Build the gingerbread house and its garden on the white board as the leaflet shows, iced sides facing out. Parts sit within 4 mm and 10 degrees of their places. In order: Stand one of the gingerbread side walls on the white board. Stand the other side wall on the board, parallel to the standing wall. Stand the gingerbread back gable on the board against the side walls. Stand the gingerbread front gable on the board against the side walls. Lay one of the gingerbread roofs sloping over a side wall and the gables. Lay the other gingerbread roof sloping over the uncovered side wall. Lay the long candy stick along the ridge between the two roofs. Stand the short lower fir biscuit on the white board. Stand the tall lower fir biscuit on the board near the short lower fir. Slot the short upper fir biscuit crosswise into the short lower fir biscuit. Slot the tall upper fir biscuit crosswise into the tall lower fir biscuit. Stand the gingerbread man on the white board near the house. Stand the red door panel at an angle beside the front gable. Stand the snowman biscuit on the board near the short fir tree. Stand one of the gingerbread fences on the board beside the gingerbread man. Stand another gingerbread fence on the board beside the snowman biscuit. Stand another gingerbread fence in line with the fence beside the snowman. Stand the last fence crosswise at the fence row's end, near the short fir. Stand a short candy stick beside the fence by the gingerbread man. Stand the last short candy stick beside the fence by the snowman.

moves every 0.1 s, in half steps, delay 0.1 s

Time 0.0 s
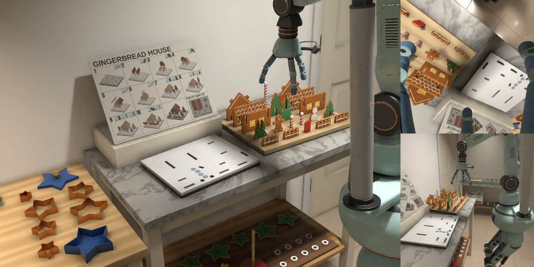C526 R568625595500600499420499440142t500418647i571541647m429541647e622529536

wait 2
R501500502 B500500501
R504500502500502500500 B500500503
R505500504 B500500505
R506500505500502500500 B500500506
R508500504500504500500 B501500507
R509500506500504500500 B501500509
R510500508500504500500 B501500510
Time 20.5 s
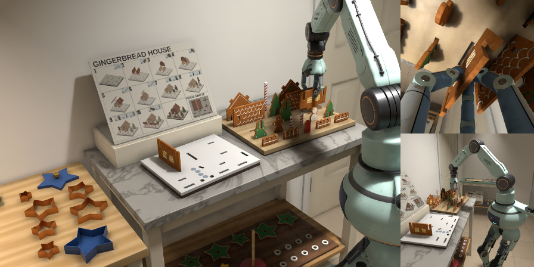C526 R608664672500600500450500587003t500487647i505505646m492505644e613557599

R453408449497484499500
R431418431497474499500
R414436421498464497500
R402456417498456497500
R395472417496452498500
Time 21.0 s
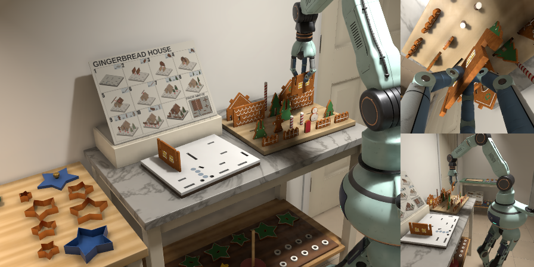C526 R592643656501600499431502573003t500487647i505505646m492505644e608544581

R388486417496450498500t500512494i490489492m507494496
R386498418496448498500
R385506421496448498500
R384512422496448498500
R383520425497448499500
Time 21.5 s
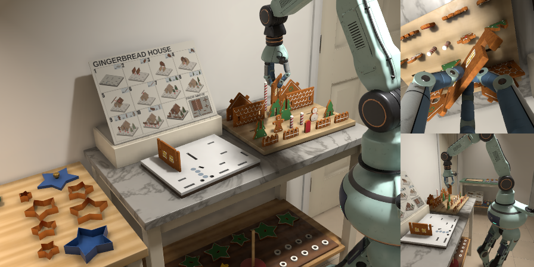C526 R562641633505600498406505533003t500487647i505505646m492505645e600540567

R382524426497448499500
R381528429499450498500
R383532432499450498500
R383536432498450501500
R382538433498450501500
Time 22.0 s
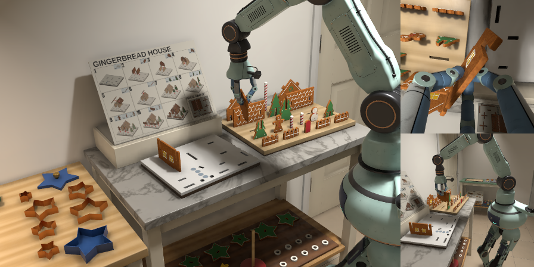C526 R530648613508600500401508485003t500487647i505505646m492505645e587544563

R383542435500450500500i491489492
R384544436500454500500
R385546438498462501500
R391546444499472503500
R408542451499482503500
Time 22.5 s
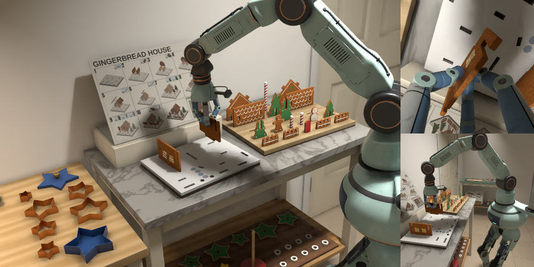C526 R500660595508600503416508447003t500487647i505505646m493505645e568556561

R432538464499490503500
R460534481m506494496
R483530492
R496518498
R500506500
